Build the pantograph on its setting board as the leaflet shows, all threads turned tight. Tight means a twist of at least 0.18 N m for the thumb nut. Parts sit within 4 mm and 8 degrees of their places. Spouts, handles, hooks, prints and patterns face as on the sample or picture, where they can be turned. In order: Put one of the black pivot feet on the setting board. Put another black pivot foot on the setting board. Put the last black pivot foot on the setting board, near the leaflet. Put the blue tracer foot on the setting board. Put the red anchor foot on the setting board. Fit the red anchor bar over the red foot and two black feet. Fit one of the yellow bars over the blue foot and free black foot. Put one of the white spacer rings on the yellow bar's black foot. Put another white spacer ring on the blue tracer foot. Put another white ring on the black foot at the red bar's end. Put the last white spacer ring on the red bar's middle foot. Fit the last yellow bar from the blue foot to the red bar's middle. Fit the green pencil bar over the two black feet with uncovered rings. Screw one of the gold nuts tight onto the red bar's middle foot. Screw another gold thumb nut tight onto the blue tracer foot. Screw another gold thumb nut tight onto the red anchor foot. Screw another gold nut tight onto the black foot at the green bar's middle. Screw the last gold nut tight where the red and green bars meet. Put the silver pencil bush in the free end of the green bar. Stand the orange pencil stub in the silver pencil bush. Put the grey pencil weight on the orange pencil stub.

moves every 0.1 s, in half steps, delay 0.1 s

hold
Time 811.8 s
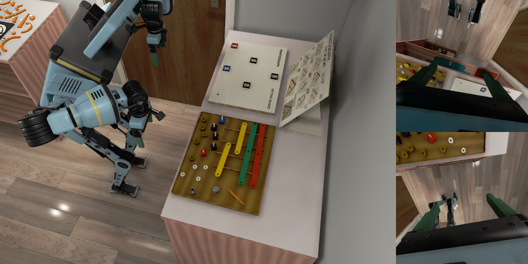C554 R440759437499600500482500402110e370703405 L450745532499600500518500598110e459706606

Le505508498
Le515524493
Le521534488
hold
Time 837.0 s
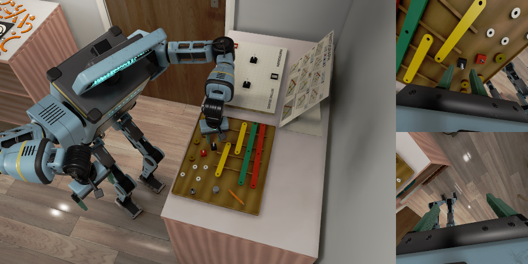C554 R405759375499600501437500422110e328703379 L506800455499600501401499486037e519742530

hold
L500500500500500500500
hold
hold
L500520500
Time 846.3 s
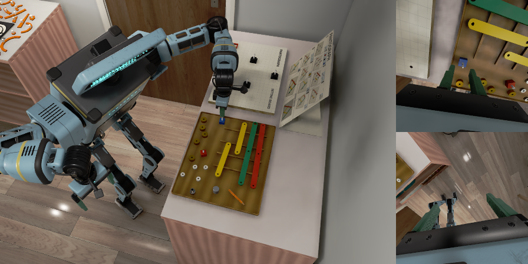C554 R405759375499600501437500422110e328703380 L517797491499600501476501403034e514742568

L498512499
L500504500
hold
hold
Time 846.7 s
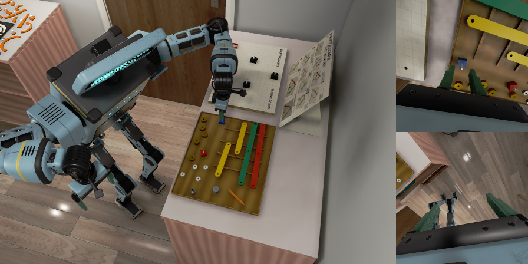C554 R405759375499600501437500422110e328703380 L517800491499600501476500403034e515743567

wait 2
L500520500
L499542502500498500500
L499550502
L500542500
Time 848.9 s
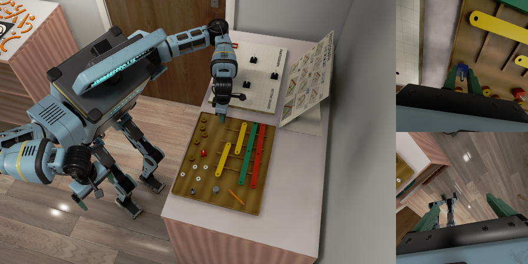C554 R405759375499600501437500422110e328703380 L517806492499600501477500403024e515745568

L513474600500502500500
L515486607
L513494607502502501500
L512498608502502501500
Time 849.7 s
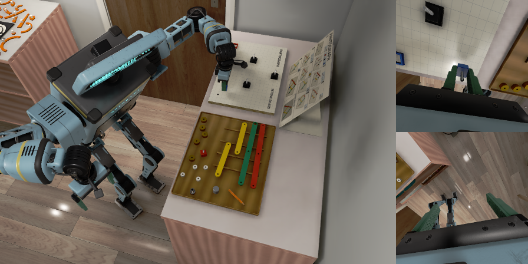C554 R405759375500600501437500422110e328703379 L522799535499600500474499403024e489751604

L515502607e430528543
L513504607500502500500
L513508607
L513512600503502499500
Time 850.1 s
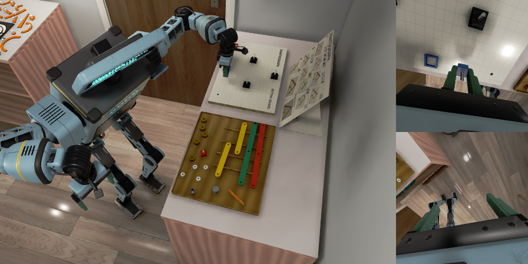C554 R405759375500600501437500422110e328703379 L524799559498600499473499404024e473757614

L510516578e461514514
L507518551
L504514525500502500500
L501510509
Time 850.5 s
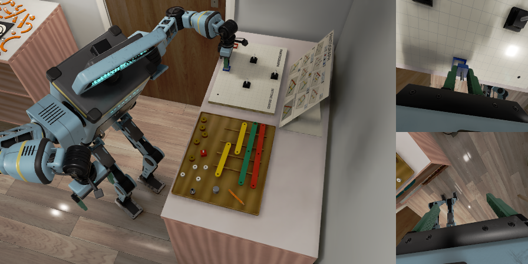C554 R405759375499600501437500422110e328703379 L526803576499600500472500404024e464759618

hold
hold
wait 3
L500506500
L502512501
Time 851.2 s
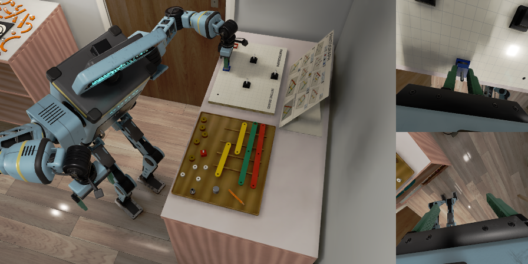C554 R405759375499600501437500422110e328703379 L527804577499600500471500404024e463759618

L502514501
L500512500
L500510500
L500510500
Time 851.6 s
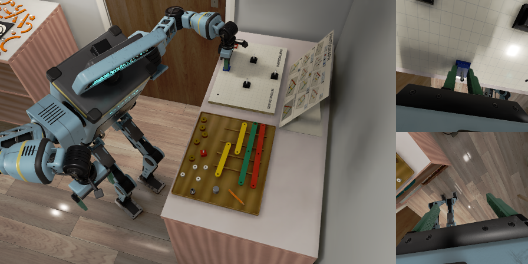C554 R405759375499600501437500422110e328703379 L527806577499600500471500404024e463759618

hold
L500502500
hold
hold
L500500500500498500510
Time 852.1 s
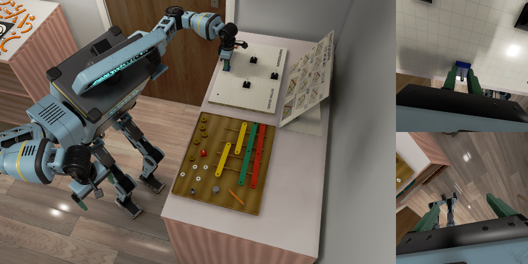C554 R405759375499600501437500422110e328703379 L527808577499600500471500404024e463759618

hold
L500500500500500500500
hold
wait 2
L500472500
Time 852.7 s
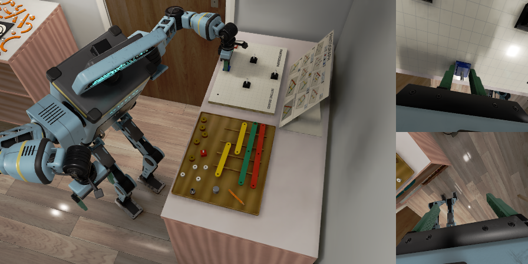C554 R405759375499600501437500422110e328703379 L527808577499600500472500404034e463759618

L499442497
L497426486e513480498
Re498502499 L492428469500498500500e518462496
L484450437500494500500e527454490
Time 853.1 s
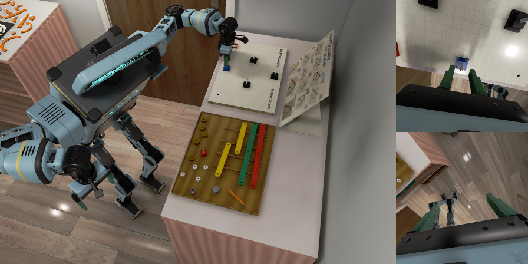C554 R405759375499600501437500422110e328703379 L526798576499600500472499404034e464757618

L477482409500490500500
L472496394499490502500
L472498394499490502500
L474500395500490500500
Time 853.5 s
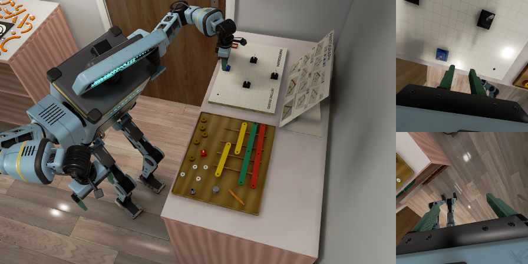C554 R405759375499600501437500422110e328703379 L522791559499600500478500403034e472750615

L474500395500490500500
L472500394500490500500
L472500394500490500500
L474500395497490501500
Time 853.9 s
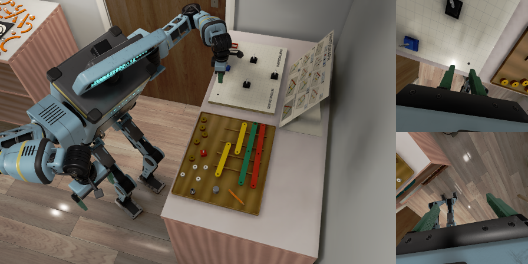C554 R405759375499600501437500422110e328703379 L516791536499600501485501401034e488749605

L474500395497490501503e575496421
L474500395500490500500e572492411
L474500395500490500500e566490405
L472502394500488500500
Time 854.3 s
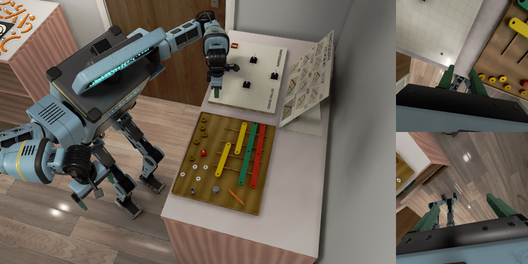C554 R405759375499600500437500422110e328702379 L511791513499600501492501400037e505748588

L472500394500488500500
L473500397498490499500
L473500397498490499500
L473500397500490500500e524492392
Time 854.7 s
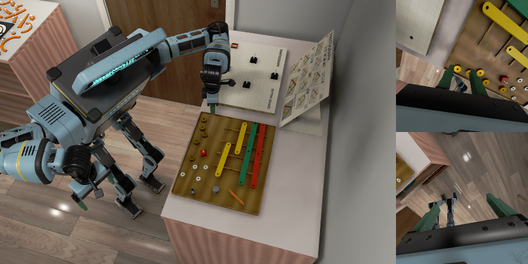C554 R405759375499600501437500422110e328703379 L505791489500600501501501400037e516748564

L474502395499490502500e514490388
L474508395498490499500e506492394
L473516397498490499500
L475530404500492500500
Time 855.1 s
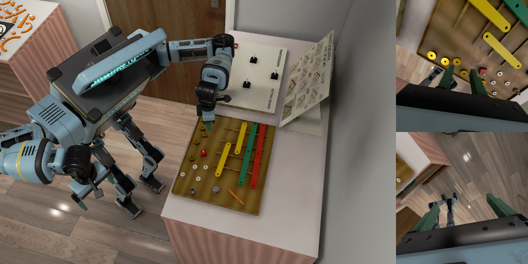C554 R405759375499600501437500422110e328703379 L499792466499600501508501400037e520746539

L477542415500492500500
L485546441498492499500
L493542472
L499528491498498499500
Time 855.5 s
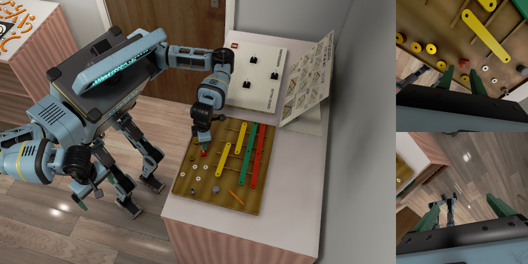C554 R405759375499600501437500422110e328703379 L494800448500600502515502401037e518750521

L501514498
hold
hold
hold
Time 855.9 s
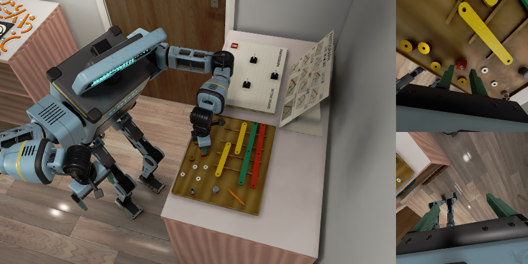C554 R405759375499600501437500422110e328703379 L494804447500600501516501401037e517752520

hold
L500500500
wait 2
L501516503500498500500
L501532503
L502534501
L502528501
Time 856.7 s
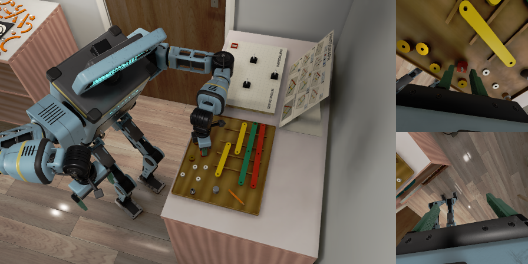C554 R405759375499600501437500422110e328703379 L494807447500600501517501401037e518753520

L500518500
L500510500
hold
hold
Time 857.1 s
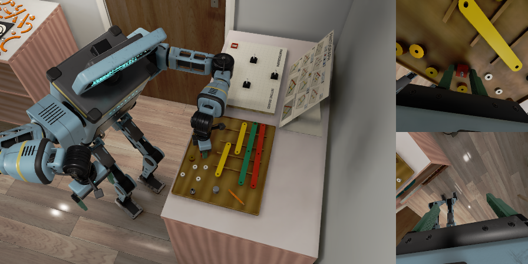C554 R405759375499600501437500422110e328703379 L495811447500600501517501401037e517756521

L500500500500500500484
hold
hold
hold
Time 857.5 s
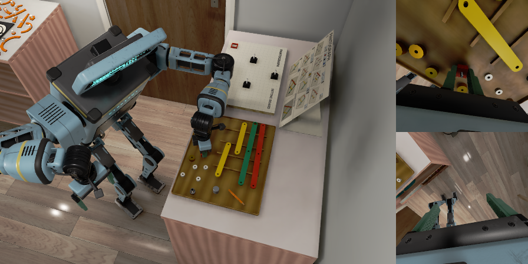C554 R405759375499600501437500422110e328703379 L495811447500600501517501401025e517756521

hold
L499500502500500500495
hold
L500500500
hold
L500496500500500500504
L500472500
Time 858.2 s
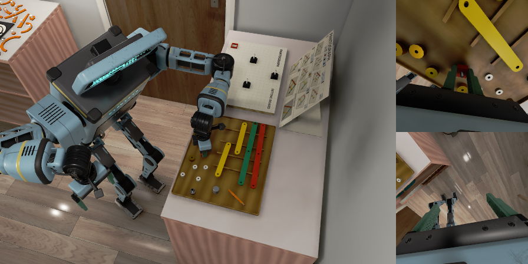C554 R405759375499600501437500422110e328703379 L495811448500600501517501401024e517756521

L499448508
L499446544500504500500
L503458582502506501500
L504474601502508501500e513482600
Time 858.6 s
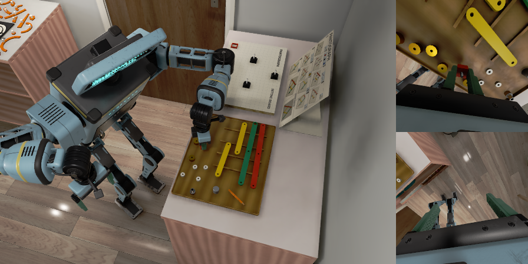C554 R405759375499600501437500422110e328703379 L494802454500600501515501401024e518752524

L505484610500508500500
L505494610502508501500
L508498609502508501500
L510500610502508501500
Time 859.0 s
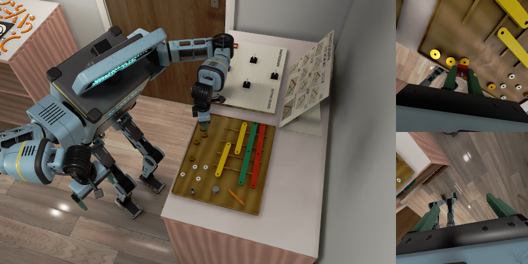C554 R405759375500600501437500422110e328703379 L495799477500600501509501400024e519749547

L512500610500508500500
L514500609500508500500
L515500607502506501500
L517500606502506501500
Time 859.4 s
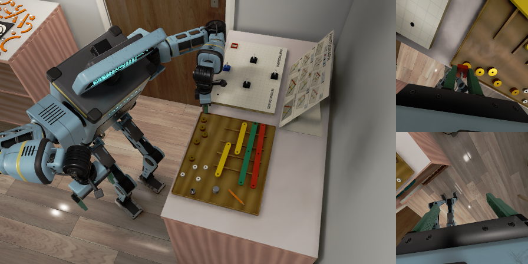C554 R405759375500600501437500422110e328703379 L498799501500600500503500400024e513750573

L519500607500508500500
L521500607500508500500
L523500608502508501500
L526500605502508501500e405498583
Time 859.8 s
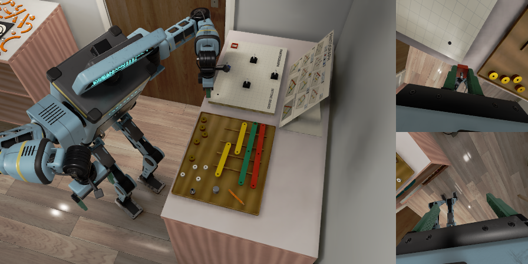C554 R405759375500600501437500422110e328703379 L502799525499600500498500400024e496750598

L528500606500508500500e400502573
L529498604500508500500e405502557
L531500604501508498500e412502543
L533500603503508499500e421502536
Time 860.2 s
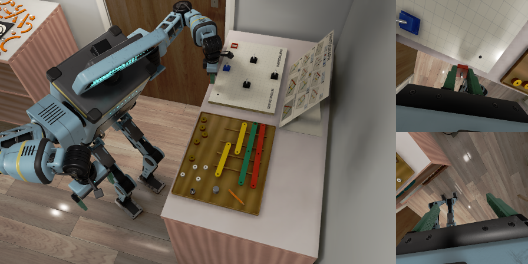C554 R405759375500600501437500422110e328703379 L508798548499600500492500400024e474750614

L536500602502508501500e433500527
L538500603500508500500e442502520
L540500603501508498500e455502512
L542498602503508499500e469502508
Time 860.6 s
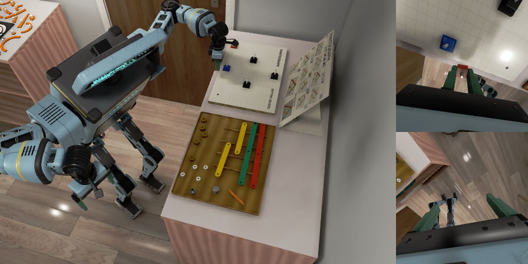C554 R405759375499600501437500422110e328703379 L516799570499600499486499401024e459750620

L541498600502508501500e482500504
L545500599500508500500e493498502
L545502599501508498500
L549502596501508498500e511498498
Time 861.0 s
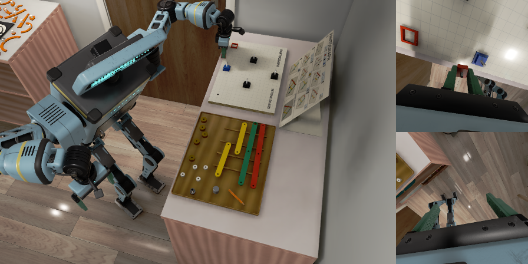C554 R405759375500600501437500422110e328703379 L525798593499600499480499402024e454750621

L550504597502508501500e521502495
L551506595503508499500e531502492
L551512588503508499500e536500489
L540516567501506498500
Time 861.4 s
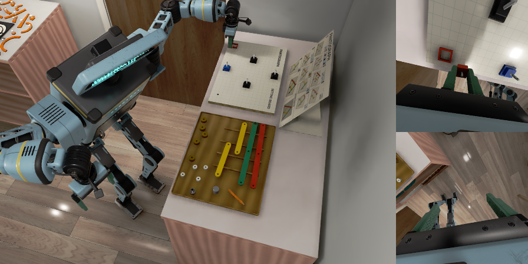C554 R405760375499600501437500422110e328703379 L535800614499600500475499403024e458750620

L529518544501504498500
L516514521
L506508506
L503504499500502500500
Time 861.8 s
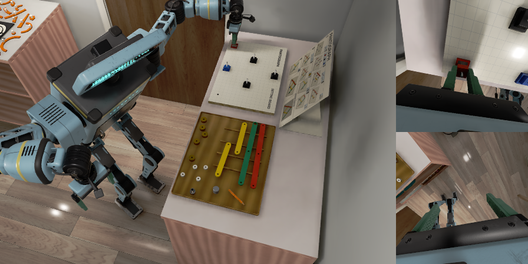C554 R405759375499600501437500422110e328703379 L540803622499600500472500404024e463750619

hold
hold
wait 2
L503508499
L503514497500502500500
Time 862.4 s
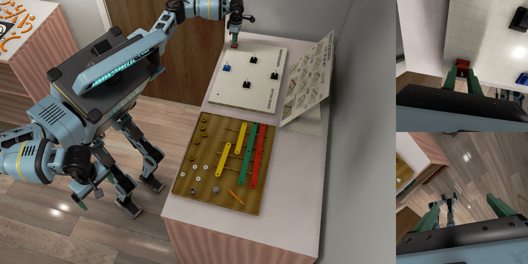C554 R405759375499600501437500422110e328703379 L540803622499600500471500404024e464750618

L503514499
L500512500
L500512500
L500512500
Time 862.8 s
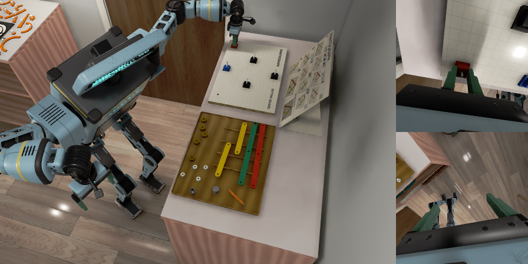C554 R405759375499600501437500422110e328703379 L541806622499600500471500404024e464750618

hold
hold
hold
L500500500500500500510
hold
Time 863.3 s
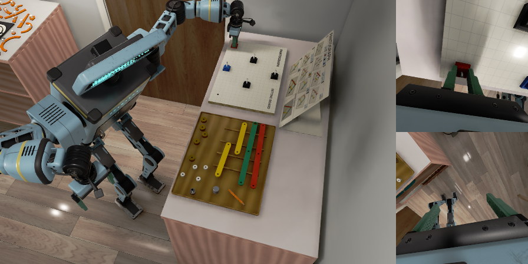C554 R405759375499600501437500422110e328703379 L541808622499600500471500404024e464750618

hold
hold
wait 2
L500472500
L500444494500502500500e500498500
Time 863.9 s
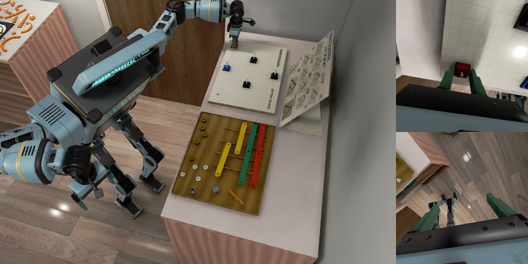C554 R405759375499600501437500422110e328703379 L541808622499600500471500404034e464750618

L502440465500510500500e507500498
L506452430500518500500
L506470405500524500500
L506486394500526500500
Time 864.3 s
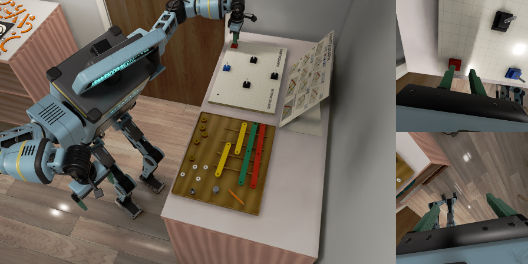C554 R405759375499600501437500422110e328703379 L541796614499600500464500407034e465750618

L507494390500526500500
L507496390499526502500e538508484
L507500392499526502500
L507500392498526499500
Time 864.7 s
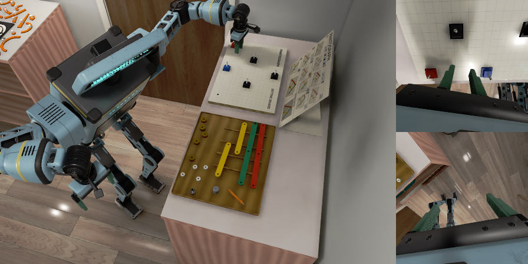C554 R405759375499600501437500422110e328703379 L543794591499600500446500416034e471749615

L507500392498526499500
L507500390500526500500
L507500390500526500500
L507500392500524500500
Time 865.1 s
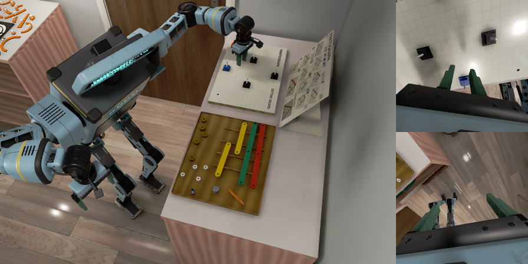C554 R405759375499600501437500422110e328703379 L545794567499600500430500428034e482749610

L507500392499524502500
L506500389497526501497
L507500392498526499500
L507500392500526500500
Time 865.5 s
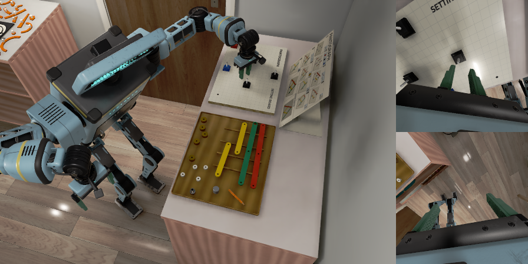C554 R405759375499600501437500422110e328703379 L546794543499600500418499443031e495750599

L507500392500526500500e557498429
L507500392500526500500e553492423
L507500392498526499500e549496418
L507500390498526499500
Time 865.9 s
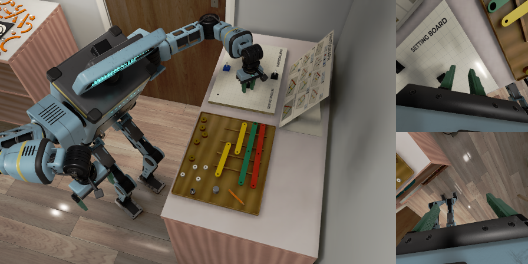C554 R405759375499600501437500422110e328703379 L548794519499600501408499460031e507749583

L507502392500526500500
L507500392501526498500
L507500390499526497500
L507500392498526499500
